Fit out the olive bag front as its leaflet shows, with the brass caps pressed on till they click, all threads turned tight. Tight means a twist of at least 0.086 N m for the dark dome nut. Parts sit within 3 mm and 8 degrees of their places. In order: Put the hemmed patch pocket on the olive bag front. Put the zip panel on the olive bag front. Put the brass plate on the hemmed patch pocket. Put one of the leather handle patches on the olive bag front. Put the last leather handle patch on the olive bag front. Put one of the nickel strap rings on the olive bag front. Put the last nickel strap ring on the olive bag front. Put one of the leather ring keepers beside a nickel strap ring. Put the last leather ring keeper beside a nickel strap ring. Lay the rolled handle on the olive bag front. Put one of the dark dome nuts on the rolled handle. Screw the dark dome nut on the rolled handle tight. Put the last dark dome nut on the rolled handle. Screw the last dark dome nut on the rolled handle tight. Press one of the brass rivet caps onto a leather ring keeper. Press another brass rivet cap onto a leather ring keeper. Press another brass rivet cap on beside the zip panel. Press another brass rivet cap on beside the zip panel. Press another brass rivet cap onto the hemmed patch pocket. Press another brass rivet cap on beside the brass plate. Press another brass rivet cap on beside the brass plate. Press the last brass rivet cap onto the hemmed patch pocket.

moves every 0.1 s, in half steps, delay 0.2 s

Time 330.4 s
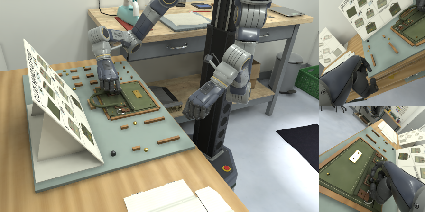C533 R458655507500600501541501409007t513533605i522566607m506545570r490541562l478541556e469633595 L538642447500600500587500549010t518471607i517435608m507457574r490460566l479461560e587646503

Rt502496501i498499501m500499505l501498503
hold
Rr500500502
R503498503
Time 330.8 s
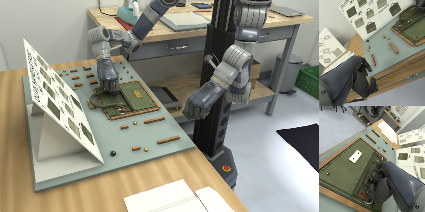C533 R458655507500600501541501409010t516530606i519566608m506544573r490540564l479540558e469633595 L538642447500600500587500549010t518471607i517435608m507457574r490460566l479461560e587646503

R503498503499500498500i499500500
hold
hold
Rt500505500i500495500
